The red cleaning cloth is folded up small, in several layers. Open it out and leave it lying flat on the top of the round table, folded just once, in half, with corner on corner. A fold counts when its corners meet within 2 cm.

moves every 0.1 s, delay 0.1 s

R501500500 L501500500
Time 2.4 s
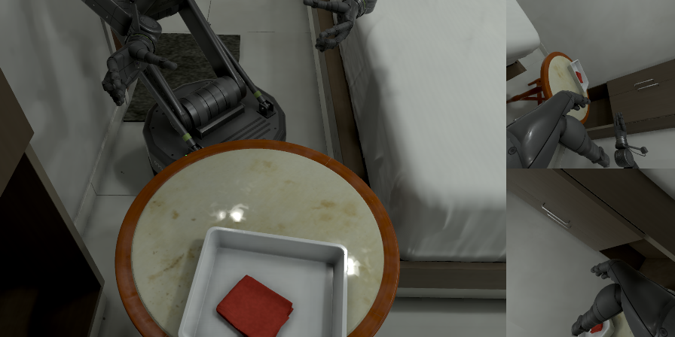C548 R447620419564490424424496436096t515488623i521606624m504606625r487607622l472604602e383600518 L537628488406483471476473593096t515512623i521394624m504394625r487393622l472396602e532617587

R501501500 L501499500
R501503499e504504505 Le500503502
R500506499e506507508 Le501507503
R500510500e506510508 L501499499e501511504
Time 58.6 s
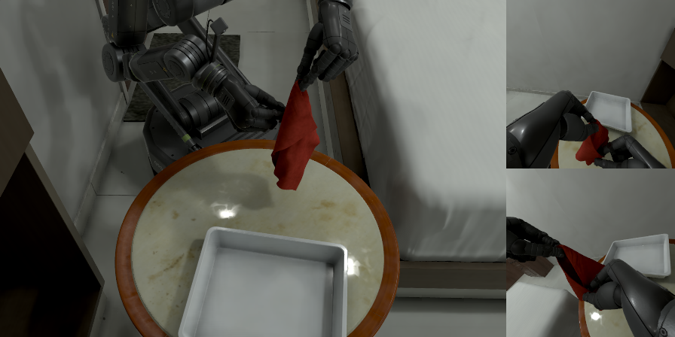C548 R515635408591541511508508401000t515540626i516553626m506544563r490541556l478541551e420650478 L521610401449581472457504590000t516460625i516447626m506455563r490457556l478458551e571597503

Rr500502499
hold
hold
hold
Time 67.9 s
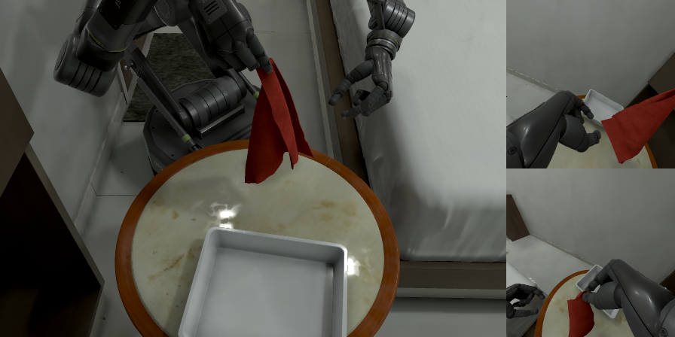C548 R503594391552585512521500402000t515540626i516553626m506545563r490543556l478542551e421613419 L541629407422550463457499590014t515474624i515433625m506457574r490460566l478461559e577618525

hold
hold
hold
hold
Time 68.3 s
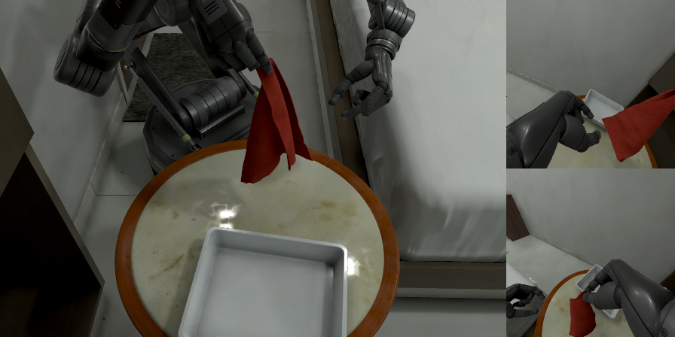C548 R503594391552585512521500402000t515540626i516553626m506545563r490543556l478542551e421613419 L541629407422550463457499590014t515474624i515433625m506457574r490460566l478461559e577618525

hold
hold
hold
hold
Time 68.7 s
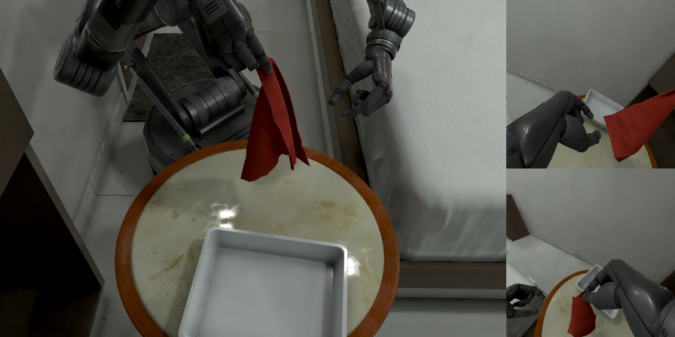C548 R503594391552585512521500402000t515540626i516553626m506545563r490543556l478542551e421613419 L541629407422550463457499590014t515474624i515433625m506457574r490460566l478461559e577618525

hold
hold
hold
R500498501500494500500 L498501503500502501500t500498500i500501500
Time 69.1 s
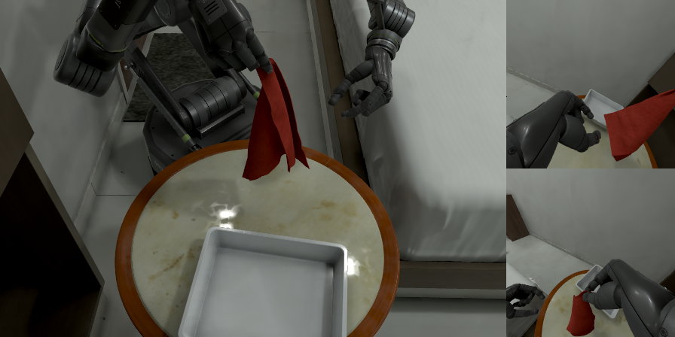C548 R503594391552585512521500402000t515540626i516553626m506545563r490543556l478542551e421613419 L541629407422550463457499590014t515474624i515433625m506457574r490460566l478461559e577618525

R500498502500489500500 L496502504500505502500t500496500i500504500
R499499502500487499500 L495504505500506502500t500496500
R499499502500487499500 L496503505500506502500i500504500
R500499502499486500500 L496504505500506502500t500497499
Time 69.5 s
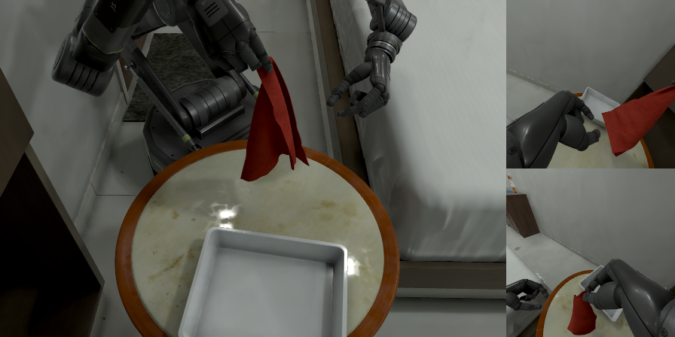C548 R503594392550584518533500406000t515540626i516553626m506545563r490543556l478542551e420613419 L540630408419548467462498592009t515470624i515435625m506457574r490460566l478461559e576618525

R500498502499486500500 L496503504500506503500t500499500i500501500
R500498502500487500500 L496504505500506503500t500497499i500503499
R500498502500487500500 L496503505500506502500t500493498i501508498m500500498r500500498l501499498
R500498502500486500500 L496504505500506502500t500499500i500501500m500500501r499500500l501500500
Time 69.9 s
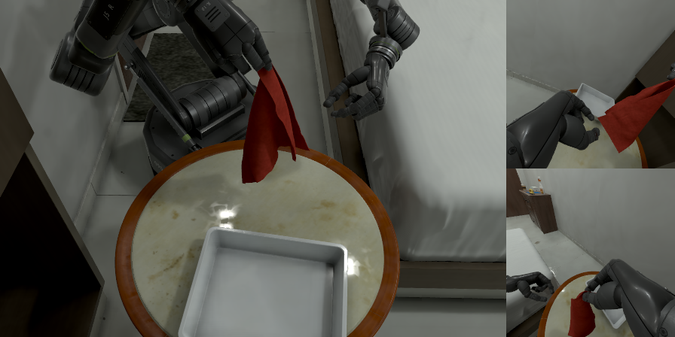C548 R503594392546585527551500414000t515540626i516553626m506545563r490543556l478542551e419613419 L538632410415545474470497595006t515468624i516437625m506457574r490460566l478461559e574620524

R500499502500486500500 L495504505500506503500t500496499i500504499m500500499r500500499l500500499
R500499502500487500500 L496504505500506503500t499505502i499495502m500500501r500500501l500500501
R501499503500487500500 L496503504500506502500l500500501
R500498503500487500500 L495503504500506502500t500504501
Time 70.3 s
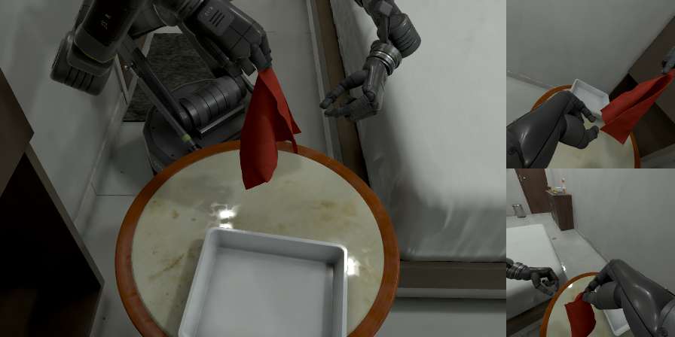C548 R502594393540585536567500425000t515540626i516553626m506545563r490543556l478542551e420612419 L536634412411542482478496597001t515465623i516441624m506457573r490460565l479461558e572621523

R500498503500487500500 L495504505500506502500i500499500
R500498502500486500500 L496504505500506503500
R500499502500486500500 L496504505500506503500
R500499502500487500500 L495504505500506502500
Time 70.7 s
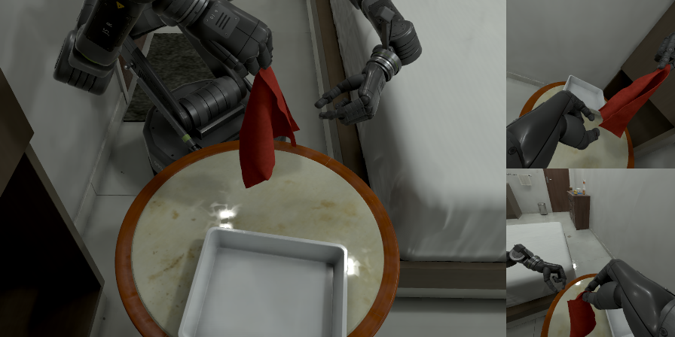C548 R502594394532584543580500440000t515540626i516553626m506545563r490543556l478542551e423610417 L534636413409539490487495599006t515469624i515438626m506457574r490460566l479461559e570621521

R500499503500488500500 L496503504500506502500
R501498502500492499500 L497501503
R500498502
hold
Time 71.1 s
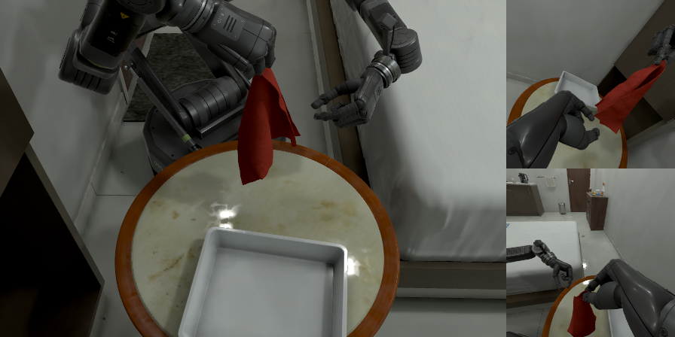C548 R502594394525584548589500454000t515540626i516553626m506545563r490543556l478542551e425609416 L532638415407536497494495600006t515469624i516438626m506457574r490460566l479461559e568622519

hold
hold
hold
hold
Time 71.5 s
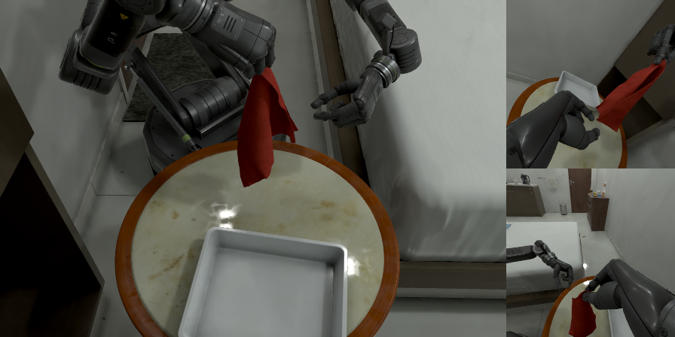C548 R502594395525584548589500454000t515540626i516553626m506545563r490543556l478542551e425609416 L532638415407537497494495600006t515469624i516438626m506457574r490460566l479461559e568622519

hold
hold
hold
hold
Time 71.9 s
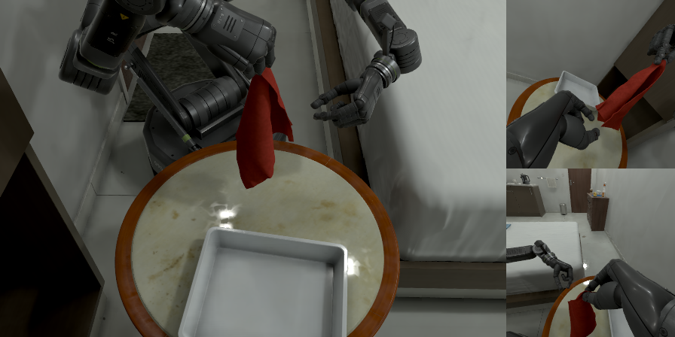C548 R502594395525584548589500454000t515540626i516553626m506545563r490543556l478542551e425609416 L532638415407537497494495600006t515469624i516438626m506457574r490460566l479461559e568622519

hold
hold
hold
hold
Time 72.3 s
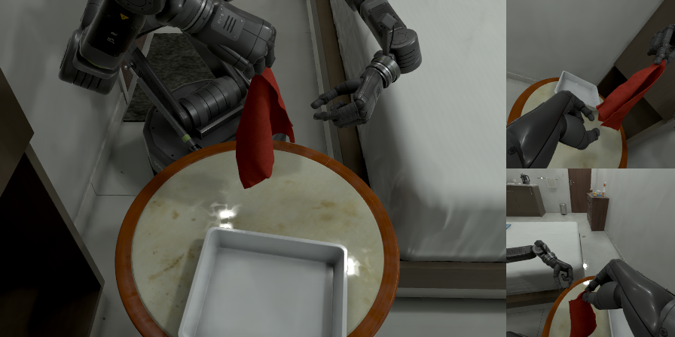C548 R502594395525584548589500454000t515540626i516553626m506545563r490543556l478542551e425609416 L532638415407537497494495600006t515469624i516438626m506457574r490460566l479461559e568622519

hold
hold
hold
hold
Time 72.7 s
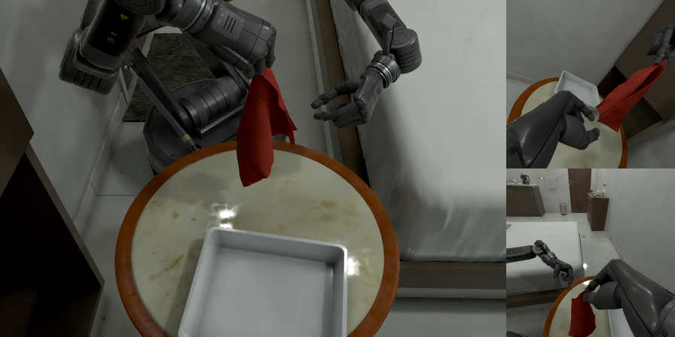C548 R502594395525584548589500454000t515540626i516553626m506545563r490543556l478542551e425609416 L532638415407537497494495600006t515469624i516438626m506457574r490460566l479461559e568622519

hold
hold
hold
hold
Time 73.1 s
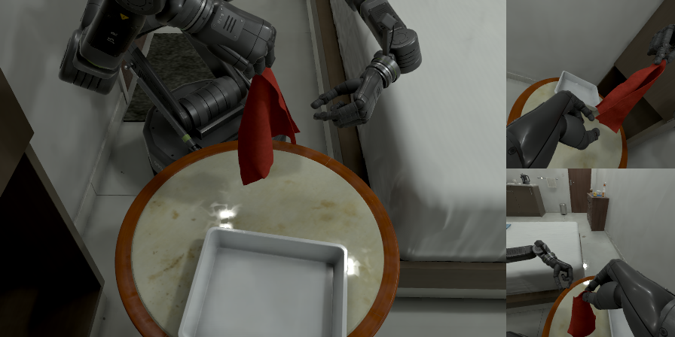C548 R502594395525584548589500454000t515540626i516553626m506545563r490543556l478542551e425609416 L532638415407537497494495600006t515469624i516438626m506457574r490460566l479461559e568622519

hold
hold
hold
hold
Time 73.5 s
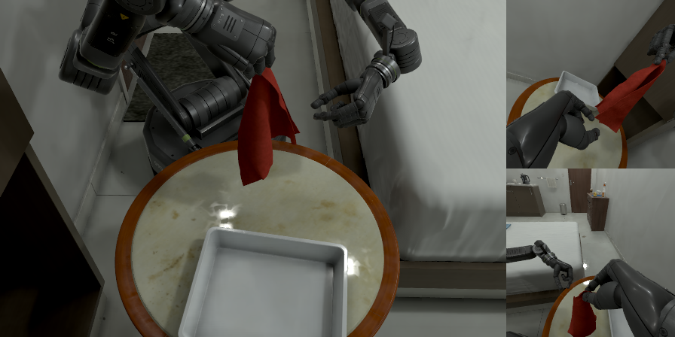C548 R502594395525584548589500454000t515540626i516553626m506545563r490543556l478542551e425609416 L532638415407537497494495600006t515469624i516438626m506457574r490460566l479461559e568622519

hold
hold
hold
hold
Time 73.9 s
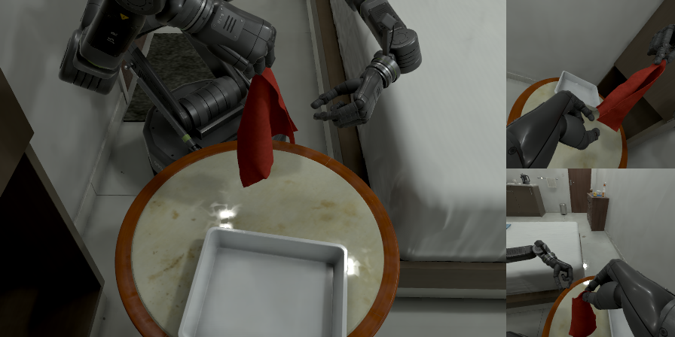C548 R502594395525584548589500454000t515540626i516553626m506545563r490543556l478542551e425609416 L532638415407537497494495600006t515469624i516438626m506457574r490460566l479461559e568622519

hold
hold
hold
hold
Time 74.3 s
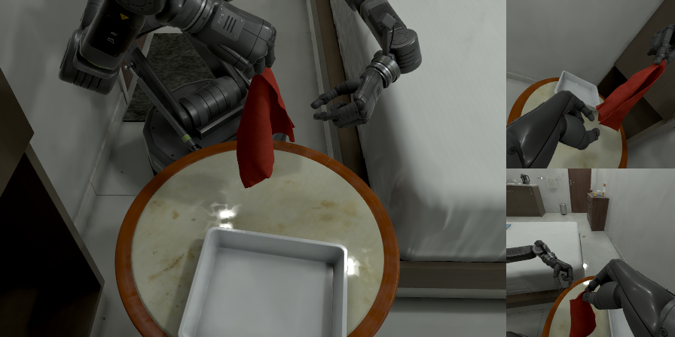C548 R502594395525584548589500454000t515540626i516553626m506545563r490543556l478542551e425609416 L532638415407537497494495600006t515469624i516438626m506457574r490460566l479461559e568622519

hold
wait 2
L492502498
L484505495
L480507493
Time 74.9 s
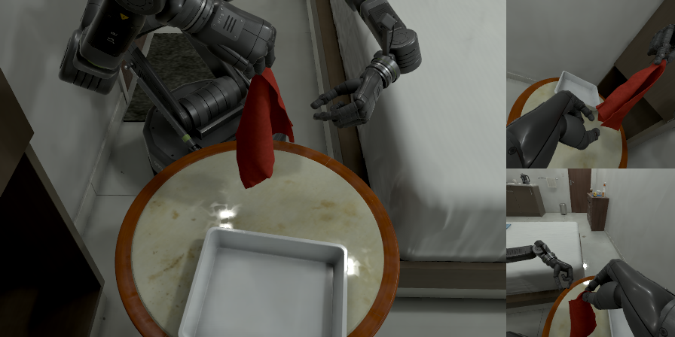C548 R502594395525584548589500454000t515540626i516553626m506545563r490543556l478542551e425609416 L532638415407537497494495600006t515469624i516438626m506457574r490460566l479461559e567622518

L481505494
L483504496
L485502497
L487502498e496498496
